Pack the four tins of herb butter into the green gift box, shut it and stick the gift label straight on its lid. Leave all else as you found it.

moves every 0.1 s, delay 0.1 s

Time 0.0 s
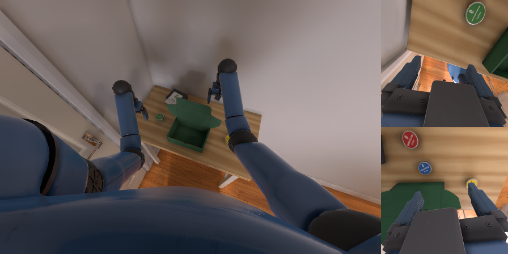C561 R540663378500600500598500481094e549623301 L425680366500600500598500481094e442644291

hold
L504504501501500500500
L509510503502500500500
L518516504
L526519505
L532520505
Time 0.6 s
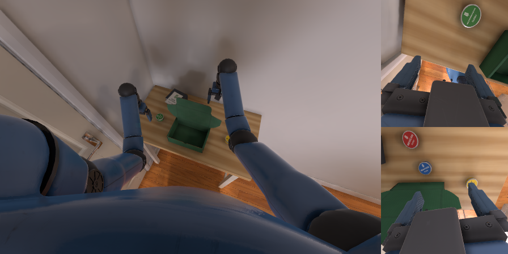C561 R540663378500600500598500481094e549623301 L431686367500600501598500481094e444645290

L534519504499500500500
L529516502
L521511502
L512507501
L505502500
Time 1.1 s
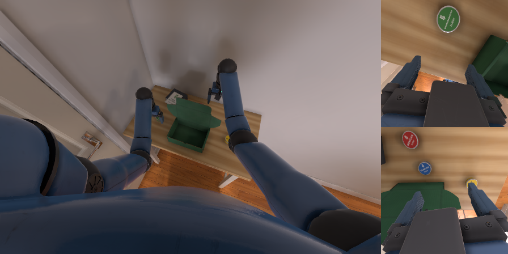C561 R540663378500600500598500481094e549623301 L446694369500600500598501481094e449645289

hold
hold
L499500500499500500500
B502500502
B506500508
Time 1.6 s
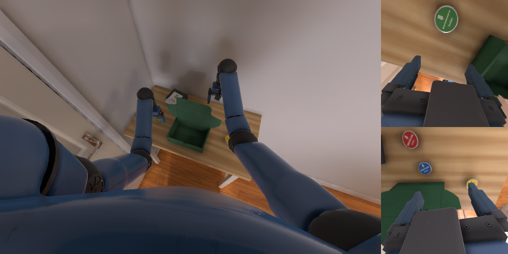C561 R540663378500600500598500481094e549623301 L446695369500600500598500481094e449645290

L500500500 B512499515
B518499522
R500501502 B524499527
B527499531
B528499534
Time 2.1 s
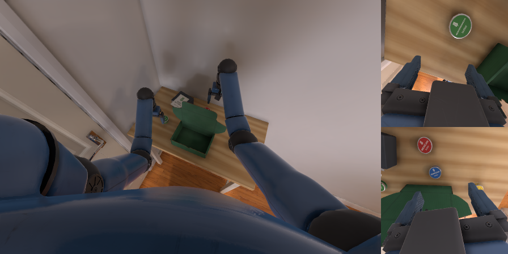C561 R540662378500600500598500481094e549623299 L446694369500600500598500481094e450645290

B528500534
B528500533
B525499531
B521499527
B517500521
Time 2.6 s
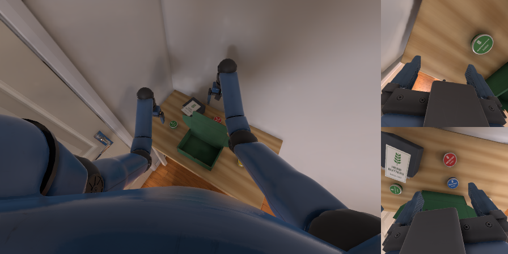C561 R540663378500600500598500481094e549623299 L446695369500600499598500481094e450645289

B512500514
B505499507
hold
hold
hold
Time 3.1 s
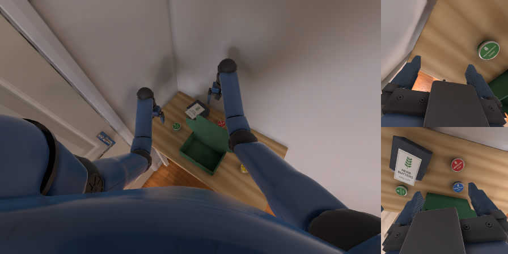C561 R540663378500600500598500481094e549623300 L446695369500600499598500481094e449645289

hold
hold
R503505502501496501487
R507508502503492503500
R510511501505488504500
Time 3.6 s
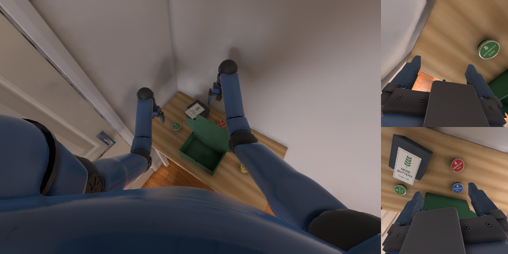C561 R541664378499600501599501485094e549624300 L446695369500600499598500481094e449645289

R512513500506486505500
R513515500507484505500
R513515502507484505500
R511516502507484505500
R510518501507484504500
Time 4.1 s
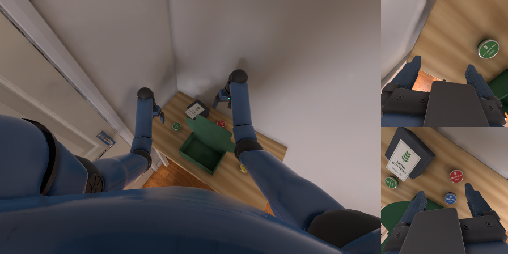C561 R547672379487599511598511515081e555629295 L446695369500600500598500481094e449645290

R510518500507485504500
R508519498508485504500
R506520498508484503500
R505522497508484503500
R504522497508485503500
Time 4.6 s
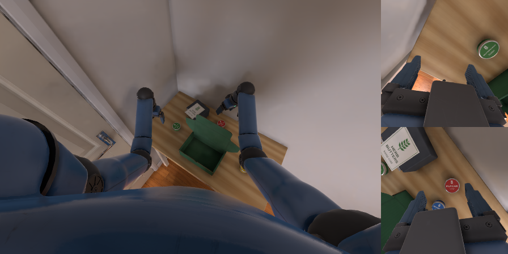C561 R552683379476595519588513546081e560634288 L446695369500600500598500481094e449645290

R503523497509485502500
R503523497509485502500
R502523496509485502500
R501523495509484502500
R500522495508485501500
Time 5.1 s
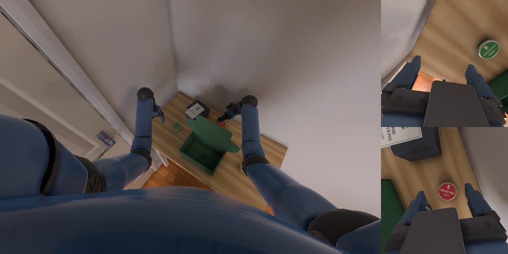C561 R553696377465590526570507571081e563638283 L446695369500600500598500481094e449645290

R500518496507488501500
R500513497506491501500
R500507498
hold
hold
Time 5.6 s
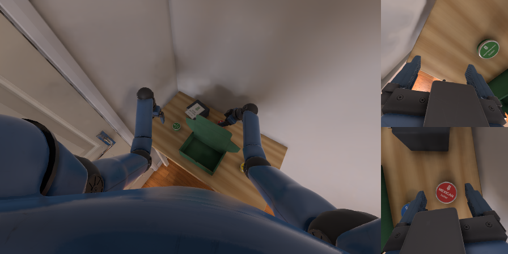C561 R553704375459587528557500582081e564639281 L446695369500600500598500481094e449645290

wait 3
R500499499
hold
hold
R500508501
R500517502
R500522501
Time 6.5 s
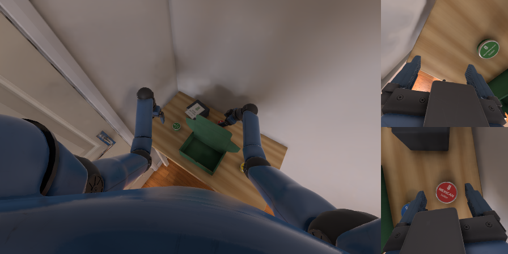C561 R553705375459587528557500582081e564639281 L446695369500600500598500481094e449645290

R500524501500500500469
R500521500
R500515500
R500507500
hold
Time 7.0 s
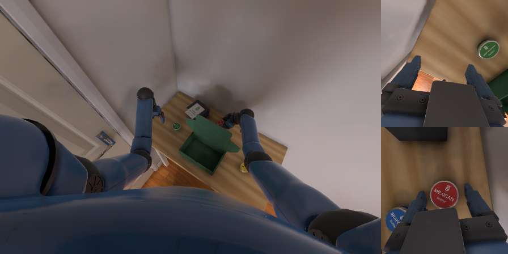C561 R553716375459587528557501582071e565636285 L446695369500600500598500481094e449645290

hold
hold
R500487499
R500474499500500500495
R498463495500505500500
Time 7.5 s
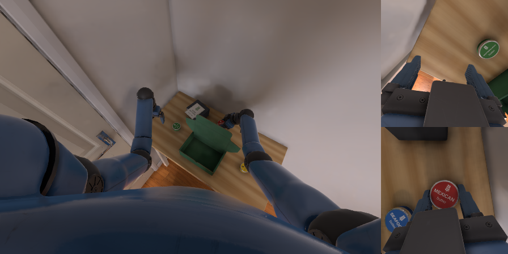C561 R553715375459587528557500582055e565637284 L446695369500600500598500481094e449645290

R495455490500510501500
R492453485500512502500
R491452483500512502500
R492452482501513502500
R492453482501513502500
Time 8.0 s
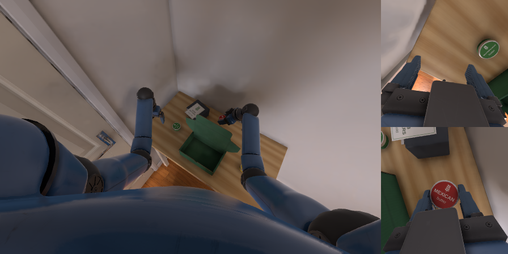C561 R550691370463586535570501571055e561645270 L446695369500600500598500481094e449645290

R491454481500513501500
R490455479500513501500
R488456478501513502500
R488456478501514502500
R486457476501514501500
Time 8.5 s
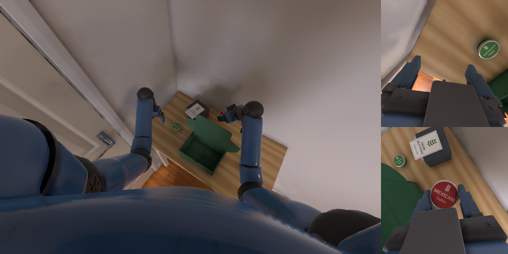C561 R545665358471584545586502551055e558649259 L446695369500600500598500481094e449645290

R485459474501515501500
R483464471501516502500
R480469468502517502500
R478478465501517501500
R477489463500517501500
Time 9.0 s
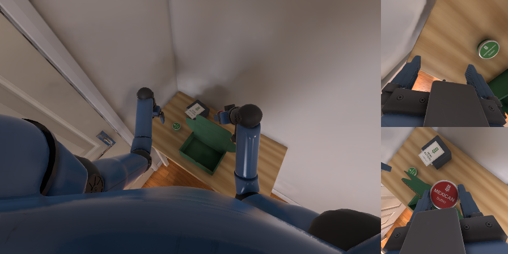C561 R537644343485582555597503523055e554650253 L446695369500600500598500481094e449645290

R479503464499518501500
R483515468499518501500
R489528475499517501500
R495539482498517500500
R500547489497517500500
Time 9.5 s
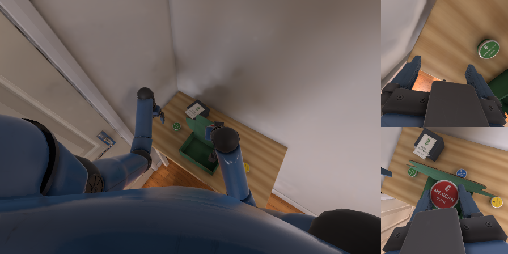C561 R527648325503583556599504489055e554652239 L446695369500600500598500481094e449645290

R503550494497516500500
R505551497497515500500
R506551498497514500500
R506550499498514499500
R506548499498514499500
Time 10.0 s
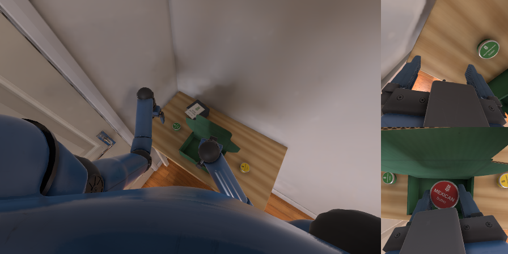C561 R529676321519586548591502459055e559652230 L446695369500600500598500481094e449645290

R506539500498511500500
R505527500499507500500
R502514500500504500500
hold
hold
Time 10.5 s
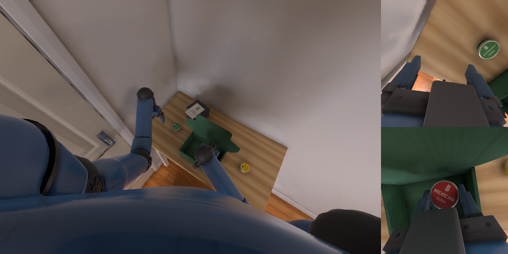C561 R531695321529586541582500443055e559652231 L446695369500600500598500481094e449645290

hold
R503507502
R505517505
R505527506
R504533505
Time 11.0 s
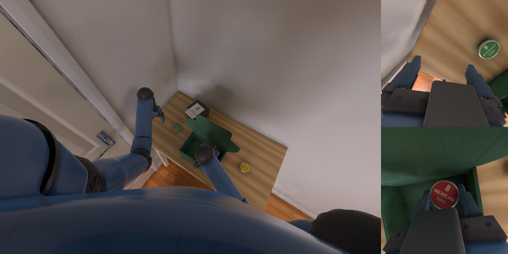C561 R532699323529586541582500443055e559652231 L446695369500600500598500481094e449645290

R502531503
R501524501
R500518499
R500513499499500501512
hold
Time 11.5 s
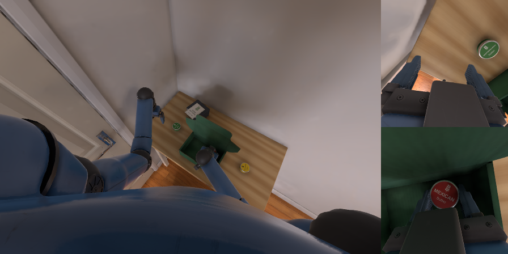C561 R533714324529586541582500443055e558652232 L446695369500600500598500481094e449645290

R500501500500500500500
hold
hold
hold
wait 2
R500487500
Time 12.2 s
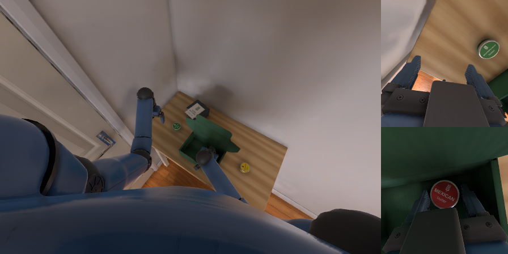C561 R533716324528587541582500443067e558652232 L446695369500600500598500481094e449645290

R500472500500500500514
R500462500
R500459499500499500500
R502463494504493499500
R503470490507487498500
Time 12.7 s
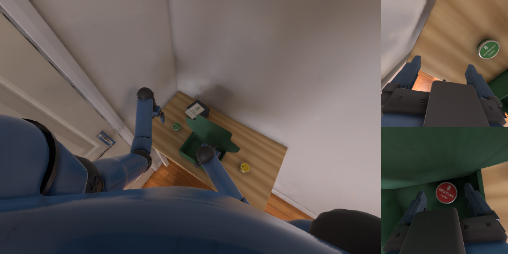C561 R533700324528587541583500444081e558652231 L446695369500600500598500481094e449645290

R504473487508485497500
R505473487509484497500
R506474487510483498500
R507474487509483498500
R507473488509484497500
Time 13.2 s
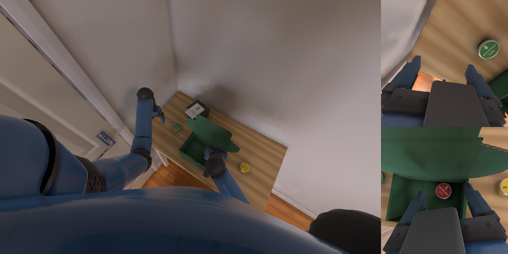C561 R536684318516578561595503470081e569649215 L446695369500600500598500481094e449645290

R508473489509484497500
R509473491508483496500
R511474493508483496500
R514475497507484496500
R518478502506484495500
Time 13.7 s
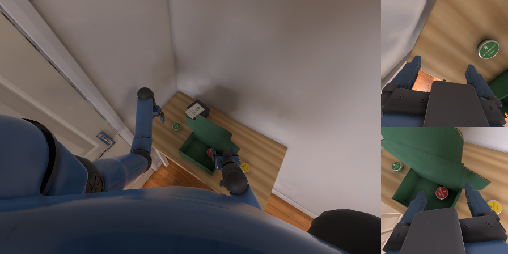C561 R541669312498567575600500502081e573642196 L446695369500600500598500481094e449645290

R522483508504485495500
R524489512502487495500
R525491514501488496500
R528492514499487497500
R532492514497486498500
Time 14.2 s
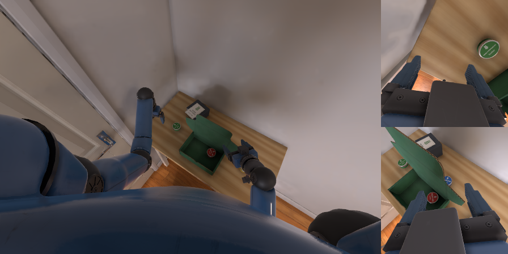C561 R553661316483563576595491528081e550643195 L447695369500600500598500481094e450645290

R533496518496484499500
R531501526495483500500
R522511533495483501500
R508523538495483501500
R494533536496485501500
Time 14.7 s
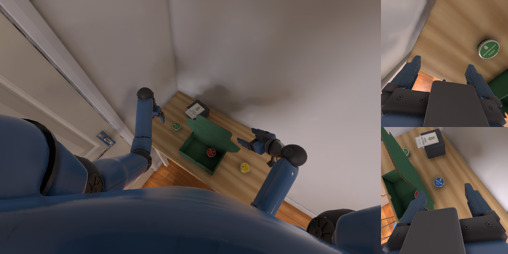C561 R569661329462568563582493557081e553652228 L446695369500600500598500481094e449645290

R483540529497487501500
R477544521497489501500
R473545516498491501500
R471545512498492500500
R470545508498492500500
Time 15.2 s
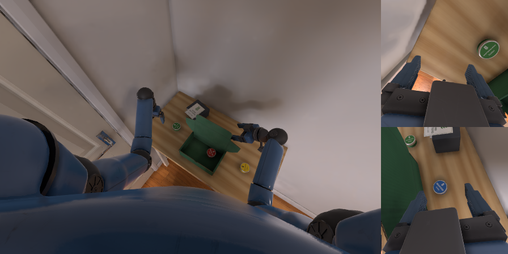C561 R560683344446570548566499576081e560652243 L446695369500600500598500481094e449645290

R473540506499494500500
R477533503500495499500
R485521500500497499500
R494508499
hold
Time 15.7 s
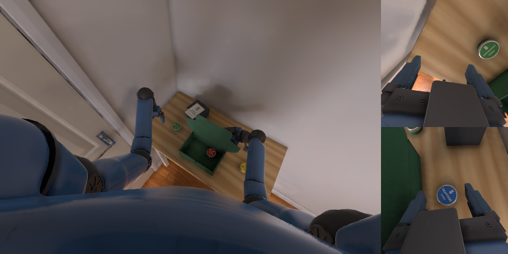C561 R547702347441571540556500583081e560651247 L446695369500600500598500481094e449645290

R500500499
hold
R500505501
R499512502
R499519502
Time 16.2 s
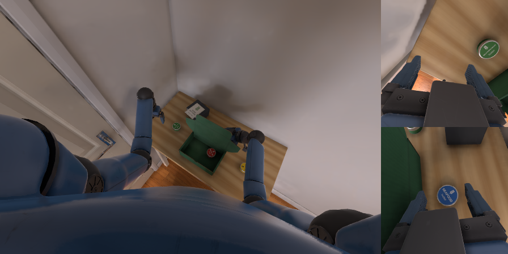C561 R547703347442571540557500582081e560651248 L446695369500600500598500481094e449645290

R500524501
R500523500500500500469
R500518500
R500512500
hold
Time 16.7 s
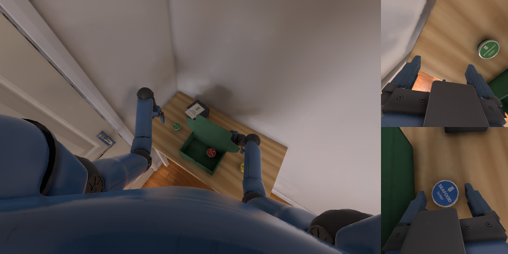C561 R546715348441571540556500583081e561651251 L446695369500600500598500481094e449645290

hold
hold
hold
hold
hold
R500487500
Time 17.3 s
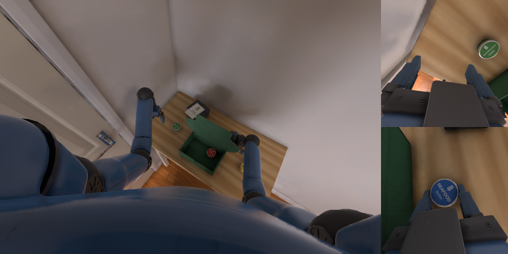C561 R546716348442571540556500583054e561651251 L446695369500600500598500481094e449645290

R501472501
R500460504499503501500
R500452509497507502500
R500448511497509502500
R499447511497509502500
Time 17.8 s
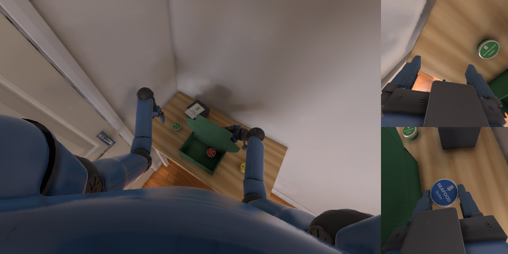C561 R547697351444571542562503578054e560651249 L446695369500600500598500481094e449645290

R498447510497510502500
R497447509497510502500
R493448505497511502500
R490448501498512502500
R486450495499512501500
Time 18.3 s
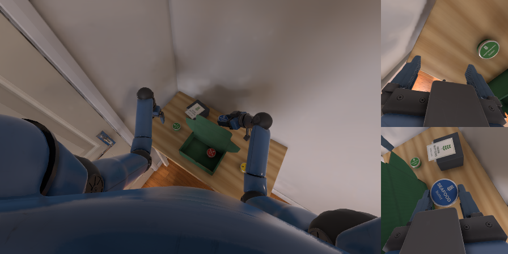C561 R545667355451572549577509563054e560650251 L446695369500600500598500481094e449645290

R481452489499513501500
R476458482500514501500
R473464477500515501500
R470472472500516500500
R467482469500516500500
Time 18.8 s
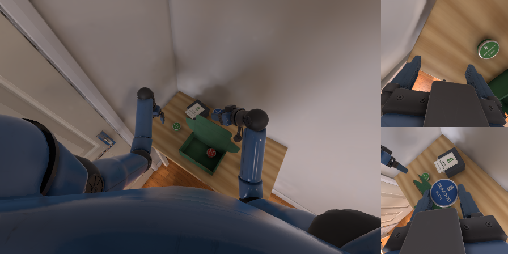C561 R532644346465572560591510540054e556651249 L446695369500600500598500481094e449645290

R467495468500517500500
R470509470500518499500
R477524477500518498500
R484537486500517498500
R490546495500517498500
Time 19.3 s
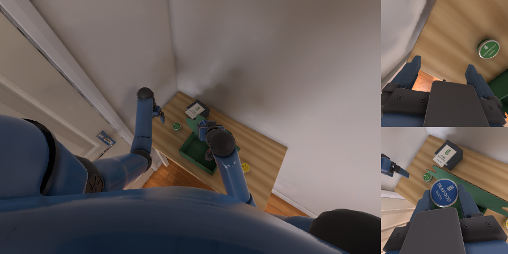C561 R517648331490573568599508507054e555652237 L446695369500600500598500481094e449645290

R495551500500517498500
R498552503500517497500
R499553504500517497500
R499552504500516498500
R499550503500515498500
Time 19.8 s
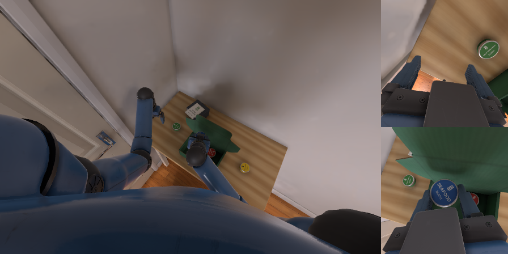C561 R514677332516572567597502474054e557652233 L446695369500600500598500481094e449645290

R500541502500512498500
R500529501501508499500
R500515500501504499500
R500504499500502500500
hold
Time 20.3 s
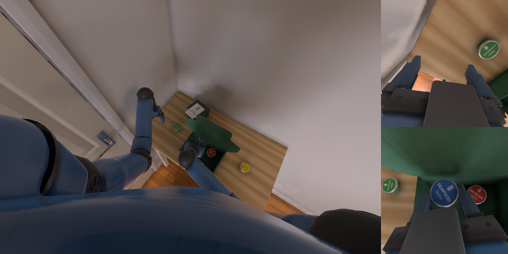C561 R514694333529571565591500459054e553652237 L446695369500600500598500481094e449645290

hold
R502507503
R504517506500499499500
R504527506
R503534505
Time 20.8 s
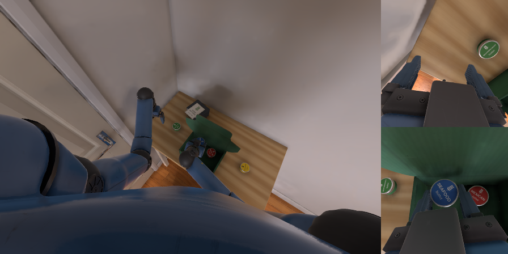C561 R515699334530571564591499459054e553652238 L446695369500600500598500481094e449645290

R502532503
R501525500
R500518499
R500512499500500501513
R500506500
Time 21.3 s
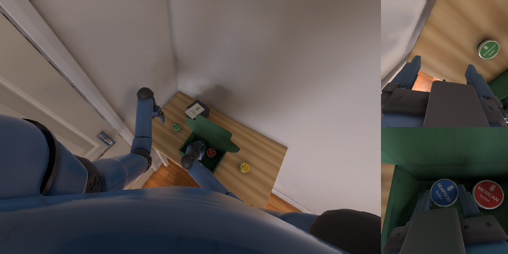C561 R516714335529571564591500459054e551652240 L446695369500600500598500481094e449645290

hold
hold
hold
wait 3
R500490500
R500478500
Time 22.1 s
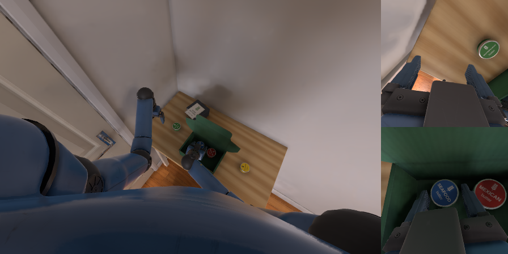C561 R516715336529571564591500459067e551652240 L446695369500600500598500481094e449645290

R500469500
R501466498499500500500
R504471492496500501500
R508478485492501503500
R512484476489501505500
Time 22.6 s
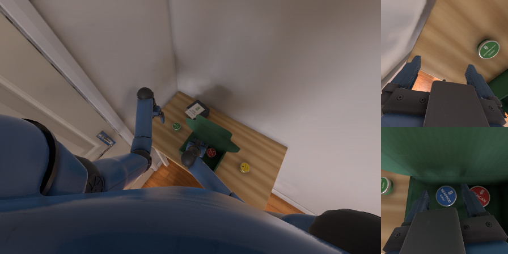C561 R517699334528573562591500459067e553652238 L446695369500600500598500481094e449645290

R515489470487500506500
R513492474489500505500
R508494481492500503500
R504497491
R501499498
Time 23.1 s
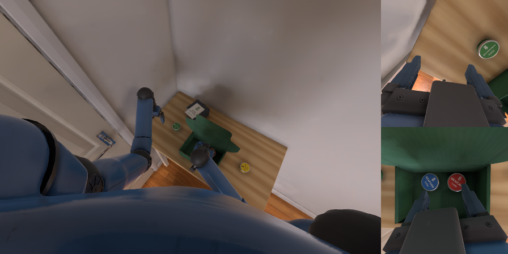C561 R523693321521586546591500459067e559652231 L446695369500600500598500481094e449645290

hold
hold
B499500499
B497503496
B493509489
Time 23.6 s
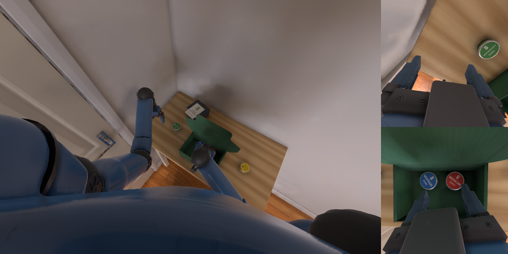C561 R524693320521586546591500459067e559652230 L446695369500600500598500481094e449645290

B488515480
R497499499500500500500 B484521473
R497499498 B480527467
B477531461
B475534457
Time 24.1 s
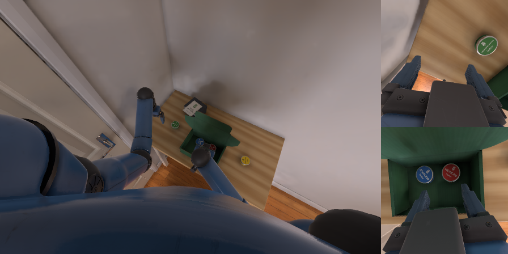C561 R523693320521587546591500459067e559652230 L446695369500600500598500481094e449645290

B474536454
B473537453
B473537452
B474535454
B476533457
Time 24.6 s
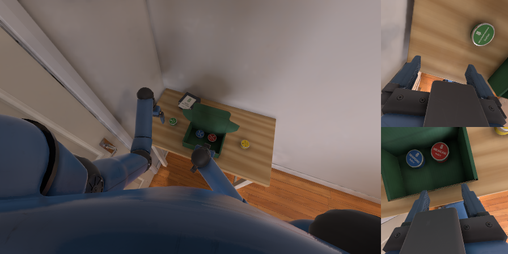C561 R523693320521586546591500459067e559652231 L446695369500600500598500481094e449645290

B478530461
B481526466
B484521473
B488515480
B493509488
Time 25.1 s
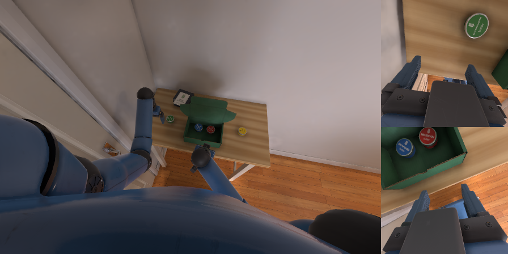C561 R524693321521586546591500459067e560652231 L447695369500600500598500481094e450645290

hold
hold
L503501502500500500487 B500500500
L507503506503500500500
L512506511507500499500
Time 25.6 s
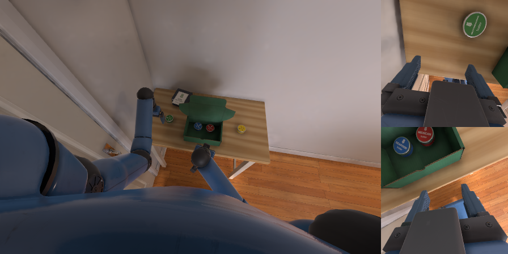C561 R523693320521587546591500459067e559652230 L446695369500600500598500481094e449645290

L519510517511500498500
L525512523514500497500
L529513526515499497500
L528513525515499497500
L522510520512500498500
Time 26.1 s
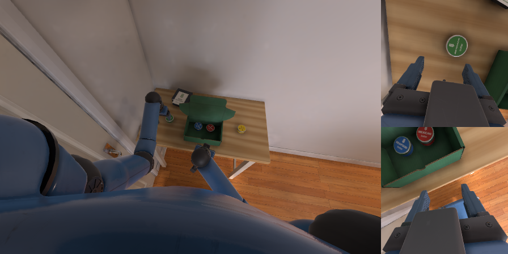C561 R524693320521586546591500459067e560652231 L458701380503598520598500482081e453646288

L515507513509500498500
L508503507
hold
hold
hold
